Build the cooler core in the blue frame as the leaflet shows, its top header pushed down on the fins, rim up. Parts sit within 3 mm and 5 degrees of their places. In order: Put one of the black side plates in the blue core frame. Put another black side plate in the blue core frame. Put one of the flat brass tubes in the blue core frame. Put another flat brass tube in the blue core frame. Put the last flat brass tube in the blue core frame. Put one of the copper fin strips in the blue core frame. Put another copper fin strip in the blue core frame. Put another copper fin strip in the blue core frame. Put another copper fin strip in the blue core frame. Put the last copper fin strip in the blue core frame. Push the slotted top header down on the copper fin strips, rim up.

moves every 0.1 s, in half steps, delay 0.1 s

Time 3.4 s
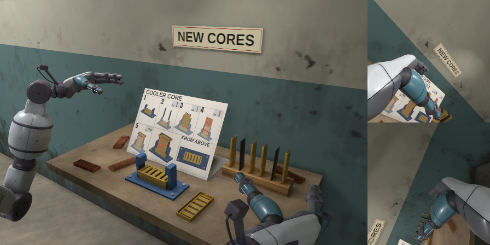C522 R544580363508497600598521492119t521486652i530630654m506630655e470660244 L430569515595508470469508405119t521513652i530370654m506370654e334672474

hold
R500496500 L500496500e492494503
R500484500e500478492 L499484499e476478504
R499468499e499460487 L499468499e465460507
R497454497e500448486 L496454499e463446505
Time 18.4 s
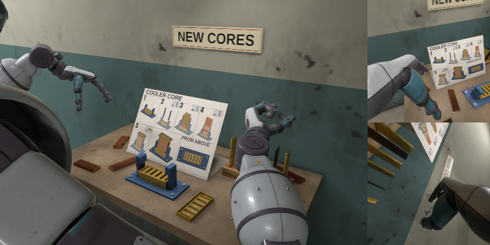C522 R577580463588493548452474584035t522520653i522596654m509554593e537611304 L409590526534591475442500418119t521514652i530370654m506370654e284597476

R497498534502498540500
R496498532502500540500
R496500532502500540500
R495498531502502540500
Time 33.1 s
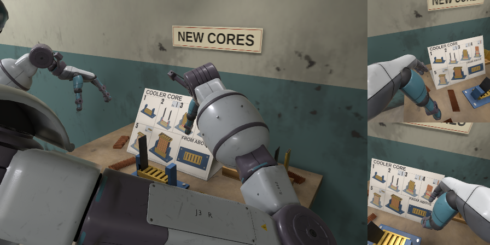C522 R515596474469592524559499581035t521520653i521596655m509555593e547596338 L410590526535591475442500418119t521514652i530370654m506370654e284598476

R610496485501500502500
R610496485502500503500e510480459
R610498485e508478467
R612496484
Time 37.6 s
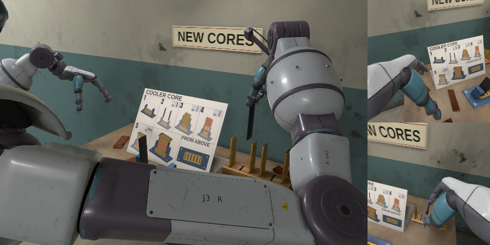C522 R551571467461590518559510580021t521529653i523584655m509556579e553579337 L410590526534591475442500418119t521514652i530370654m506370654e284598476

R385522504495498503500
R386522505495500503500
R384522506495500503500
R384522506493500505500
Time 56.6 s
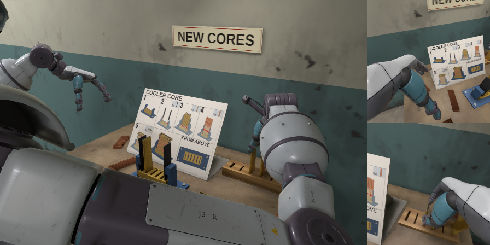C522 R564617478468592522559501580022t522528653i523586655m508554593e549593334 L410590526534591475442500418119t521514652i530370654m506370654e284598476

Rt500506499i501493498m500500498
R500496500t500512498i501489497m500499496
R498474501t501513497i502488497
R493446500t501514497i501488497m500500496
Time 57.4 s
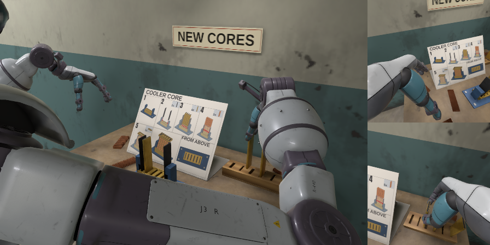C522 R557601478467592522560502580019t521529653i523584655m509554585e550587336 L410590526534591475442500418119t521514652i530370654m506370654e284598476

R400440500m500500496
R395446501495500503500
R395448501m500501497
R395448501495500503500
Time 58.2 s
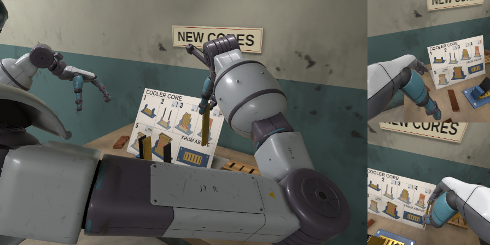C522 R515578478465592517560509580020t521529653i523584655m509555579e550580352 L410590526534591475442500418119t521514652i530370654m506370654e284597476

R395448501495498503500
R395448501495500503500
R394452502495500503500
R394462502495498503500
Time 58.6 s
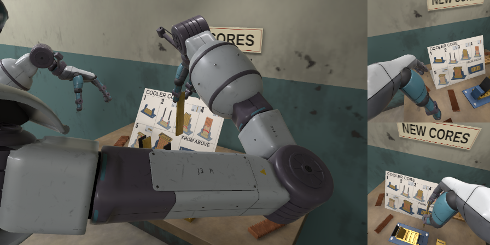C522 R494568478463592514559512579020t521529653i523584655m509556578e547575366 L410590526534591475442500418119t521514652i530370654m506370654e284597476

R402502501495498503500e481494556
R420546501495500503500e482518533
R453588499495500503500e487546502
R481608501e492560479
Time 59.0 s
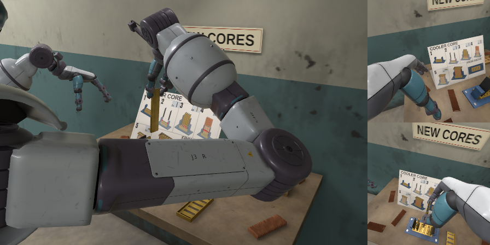C522 R475571478461592511559515579020t521529653i523584655m509556578e544578374 L409590526534591475442500418119t521514652i530370654m506370654e284597476

R500618500497500502500e494566465
R503614500498500504500t502513498e494562460
R502594499e494550465
R502570499500500500500e497534472
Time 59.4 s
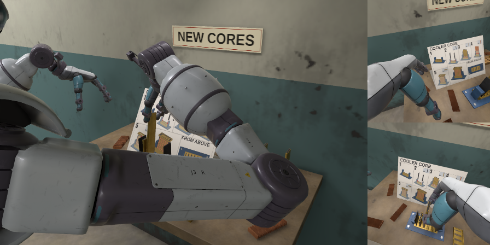C522 R474594478459591509559519579020t521529653i523584655m509556578e543590367 L410590526534591475442500418119t521514652i530370654m506370654e284597476

R499536498
R500514500
hold
hold
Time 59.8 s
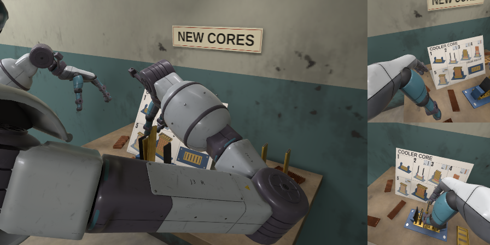C522 R474601477460591509558518579020t522529653i523584655m509556578e542593365 L410590526534591475442500418119t521514652i530370654m506370654e284598476

R504512502
R508524504500502500500
R511528505
R509522506
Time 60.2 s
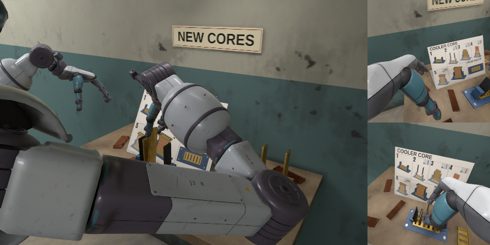C522 R475604478460591509559518579020t522529653i523584655m509556578e542594364 L410590526534591475442500418119t521514652i530370654m506370654e284598476

R507518507
R506516508
R506514508
R505512507
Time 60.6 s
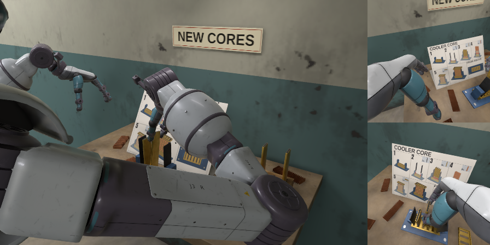C522 R477607480460591509559518579020t522529653i523584655m509556578e542596363 L410590526534591475442500418119t521514652i530370654m506370654e284598476

R500510500503500498500
R494508492508500494500
R487510482514500492500
R483510476517502490500
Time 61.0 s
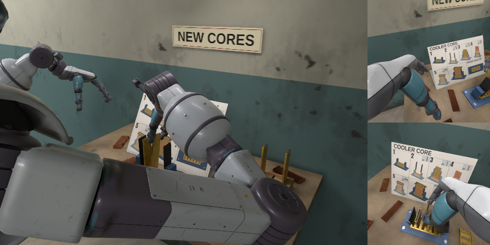C522 R476609479462592512559514579020t523529653i523584655m509556578e542598360 L410590526534591475442500418119t521514652i530370654m506370654e284598476

R481512474516502488500
R483510480513500491500
R492506489508500494500
R497504495503500498500
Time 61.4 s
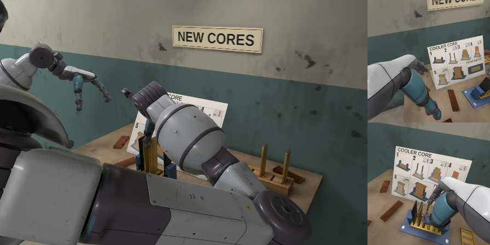C522 R473611475468592522560502580020t522529653i523584655m509556578e542601355 L410590526534591475442500418119t521514652i530370654m506370654e284598476

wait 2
Rt501510498i501491498
Rt500503499i500497499
Rt500499500i500501500
hold
Rt500499500i500501500
hold
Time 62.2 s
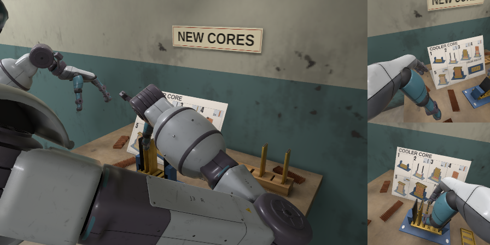C522 R473612475468592522560501580024t522527653i523586655m509556578e542601355 L410590526534591475442500418119t521514652i530370654m506370654e284598476

Rt501497500i500503500
Rt500493500i499507500m500499504
Rt500495500m500499507
Rm500501509
Rm500500508
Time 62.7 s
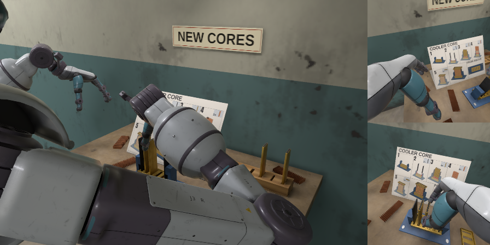C522 R473612475468592522560501580032t522522653i522593655m509555585e542601355 L410590526534591475442500418119t521514652i530370654m506370654e284598476

Rm500500507
Rm500499505
Rt500501500
Rm500500502
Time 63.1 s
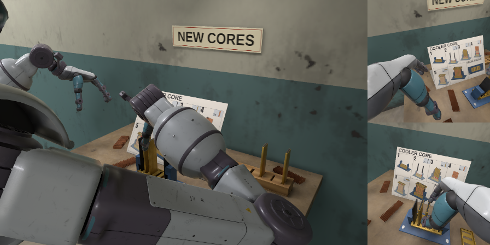C522 R473612475468592522560501580031t522522653i522593655m509554592e542601355 L410590526534591475442500418119t521514652i530370654m506370654e284598476

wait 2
R502474499t499497500i499503500e507480507
R508448497
R532428490
R559432480t500499500i500501500
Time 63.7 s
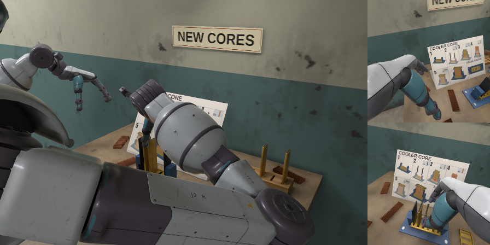C522 R474605474468592523560501580035t521520653i521596655m509554593e544596356 L410590526534591475442500418119t521514652i530370654m506370654e284598476

R587448470
R603470466e531464412
R609488464e526468403
R610492465e520470404
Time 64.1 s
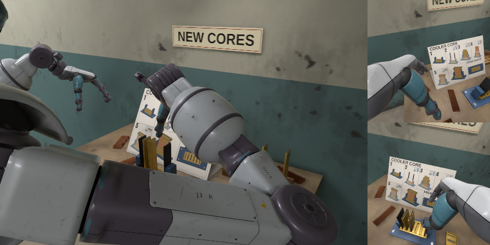C522 R492596468468592522560501580035t521520653i521596655m509554593e550588340 L410590526535591475442500418119t521514652i530370654m506370654e284598476

R611496473501498502500
R611496480
R612498489
R614496498
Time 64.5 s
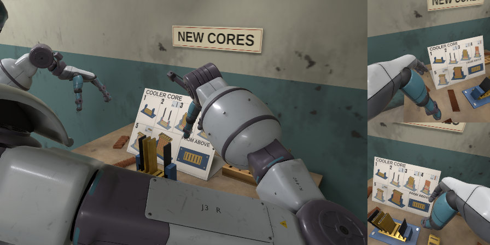C522 R514595463467592523559501580035t521520653i521596655m509554593e552584325 L410590526535591475442500418119t521514652i530370654m506370654e284598476

R615496509
R614498515e504484492
R613498518
R613496520
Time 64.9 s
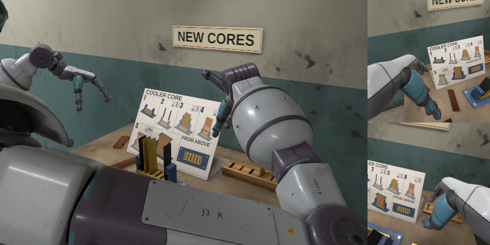C522 R538594465467592522559502581035t521520653i521596655m509554593e552581323 L410590526534591475442500418119t521514652i530370654m506370654e284598476

R613498520
R610504520
R604524519502500499500
R592550515
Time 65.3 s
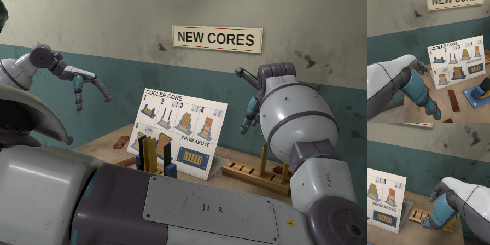C522 R560594470466591523559502581035t521520653i521596655m509554593e553581328 L410590526534591475442500418119t521514652i530370654m506370654e284597476

R567580511
R537596508e490528497
R512590503e491526491
R503568500
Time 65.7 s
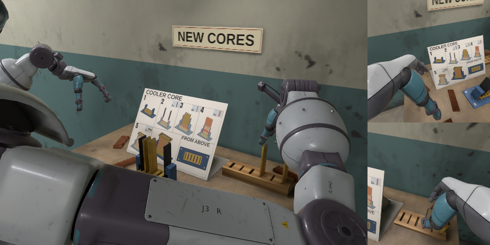C522 R572610472466591523559502581035t521520653i521596655m509554593e551586329 L410590526534591475442500418119t521514652i530370654m506370654e284597476

R497538500
hold
hold
hold
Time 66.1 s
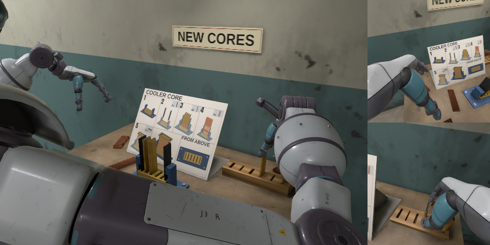C522 R572617472467591523559501581035t521520653i521596655m509554593e550588328 L410590526534591475442500418119t521514652i530370654m506370654e284597476

R498500501t500502500i500498500
R497500502t500505500i500495500
Rt500505500
Rt500505500i501495500
Rt500504500i501495500
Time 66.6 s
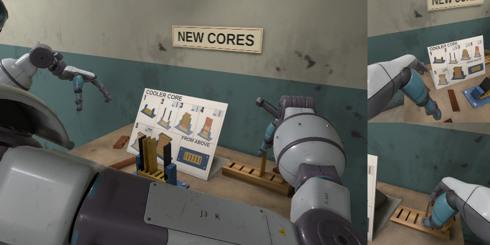C522 R572617472467591523559501581029t521524653i522592655m509554593e550588328 L410590526534591475442500418119t521514652i530370654m506370654e284597476

Rt500504500i501495500
Rt500504500i500495500
Rt500504500i500495500
Rt500504500i500495500
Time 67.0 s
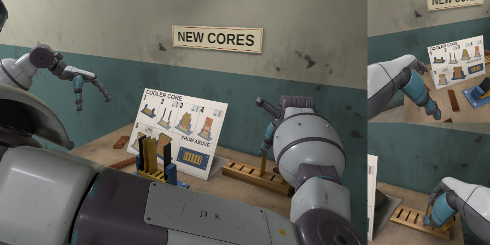C522 R572617472467591523559501581022t522528653i522587655m509554593e550588328 L410590526534591475442500418119t521514652i530370654m506370654e284597476

Rt500502499i500498499
R500496500t500507498i501493498m500500497
R498476501t501512497i502489497m500499496
R496450501t501512498i502488498
R478424501498500501500t501512498m500500496
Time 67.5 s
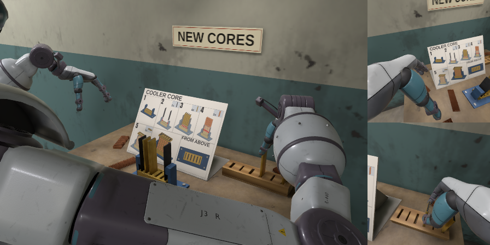C522 R572614473467591523559501581020t522530653i523585654m509554590e551587328 L410590526534591475442500418119t521514652i530370654m506370654e284597476

R457414501m500500496
R431420503496498501500m500500496e509470509
R415432502i501488497m500500496e509474509
R406442503497500502500e505482511
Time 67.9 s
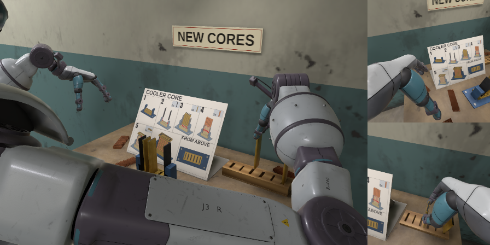C522 R562598473466592521559503581019t522530653i523585655m509554585e552581330 L410590526534591475442500418119t521514652i530370654m506370654e284597476

R402450504496500505500m500500496e503488518
R400450505
R399454503495498503500m500501497
R399452503495500503500
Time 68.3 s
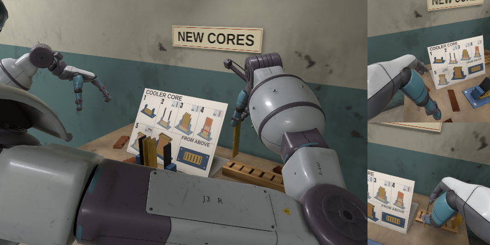C522 R542588473465591520559505581019t522530653i523585654m509554581e553579334 L410590526534591475442500418119t521514652i530370654m506370654e284597476

R400452505495500503500
R400454505495500503500m500501498
R400452505495498503500e500478549
R399452503495498503500
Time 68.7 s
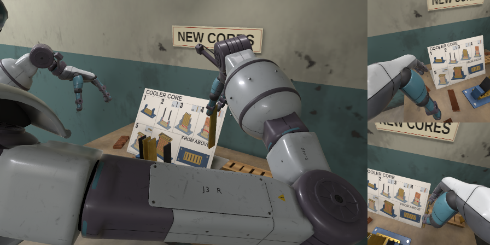C522 R521578473464591518559508580020t522530653i523585654m509556579e553576343 L410590526534591475442500418119t521514652i530370654m506370654e284597476

R399452503495498503500
R399452503495500503500
R400454505495500503500
R397462504495500503500
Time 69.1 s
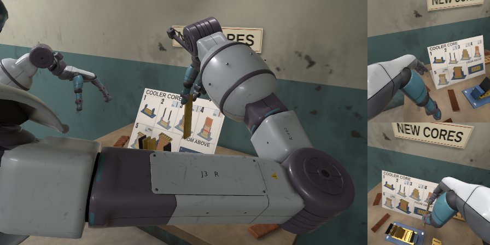C522 R501568473462591515559512580020t522530653i523585654m509556578e551572356 L410590526534591475442500418119t521514652i530370654m506370654e284597476

R397476504495498503500e484480568
R414518503495498503500e485502548
R438562503e486528522
R467600502495500503500e491552494
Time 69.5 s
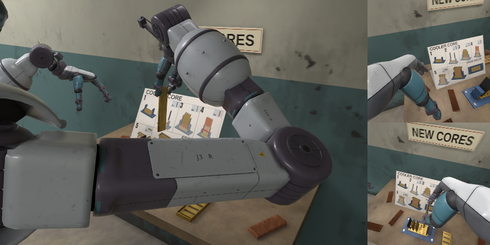C522 R481567474460591512558515580020t522530653i523585654m509556578e548573366 L409590526534591475442500418119t521514652i530370654m506370654e284598476

R490608500e494556475
R502612499497500502500e494558467
R502606499e494556465
R500588500e494544470
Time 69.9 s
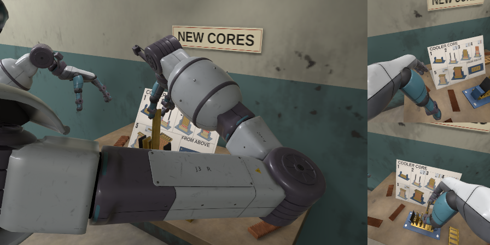C522 R479589474459591509558518579020t522530653i523585654m509556578e547584360 L410590526534591475442500418119t521514652i530370654m506370654e284597476

R500564500e497528478
R502534499e498516487
hold
R500500500
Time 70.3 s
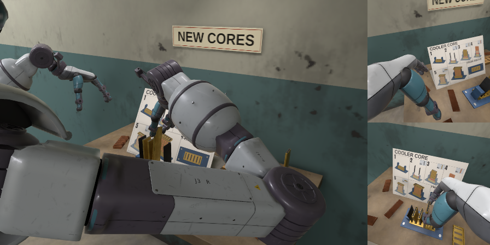C522 R479600474459591510558518579020t522530653i523585654m509556578e546588357 L410590526534591475442500418119t521514652i530370654m506370654e284597476

hold
hold
hold
R503512500
R504526502500502503500
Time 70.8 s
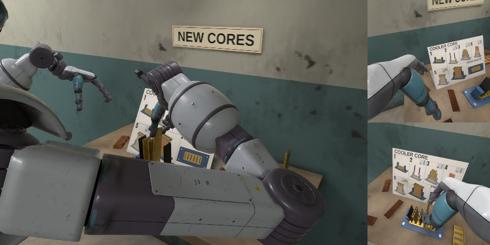C522 R479600474459591510558518579020t522530653i523585654m509556578e546589357 L410590526534591475442500418119t521514652i530370654m506370654e284597476

R505532504
R506526508
R507520510
R507518510
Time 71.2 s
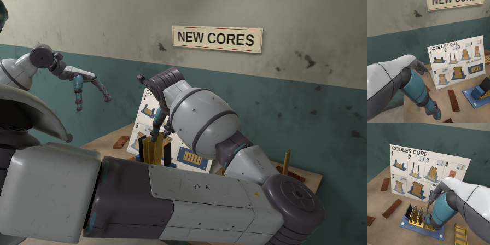C522 R480606475458590510559519579020t522530653i523585654m509556578e545592356 L410590526534591475442500418119t521514652i530370654m506370654e284597476

R507516510
R506514508502502499500
R500510500505502497500
R494508492508500494500
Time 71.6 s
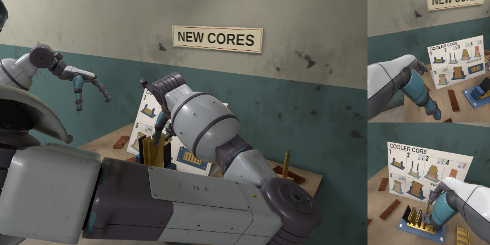C522 R481609477458590510559518579020t522530653i523585654m509556578e545593355 L410590526534591475442500418119t521514652i530370654m506370654e284597476

R487510482511500492500
R484512477515500490500
R481512474516500488500
R484512477515500490500e502510469
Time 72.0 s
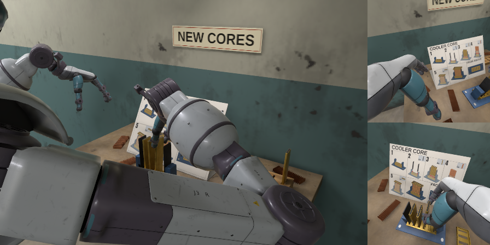C522 R479611473464591518560508580020t522530653i523585654m509556578e545596350 L410590526534591475442500418119t521514652i530370654m506370654e284597476

R490508485510500493500
hold
hold
hold
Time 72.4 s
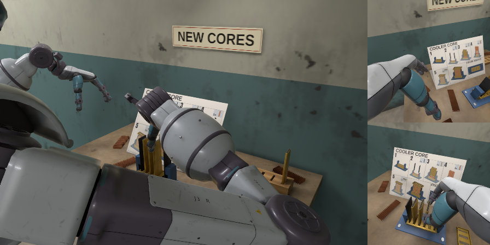C522 R477612471467591524560501580020t522529653i523584654m509556578e545596348 L410590526534591475442500418119t521514652i530370654m506370654e284597476

Rt501506499i501495499
Rt500501500i500500501
Rt500499500i500501500
hold
Rt500499500i500500499
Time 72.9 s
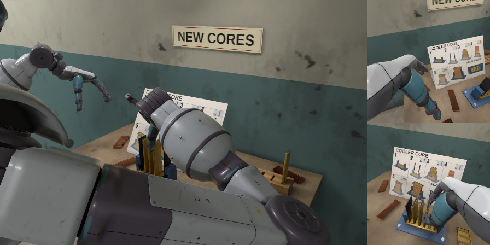C522 R477612471467592524560501580023t522528653i523586655m509556578e545596348 L410590526534591475442500418119t521514652i530370654m506370654e284597476

Rt500499500i500501500
Rt500495500i499505500m500500501
Rt500493500i499508500m500499506
Rt500495500i499506500m500499507
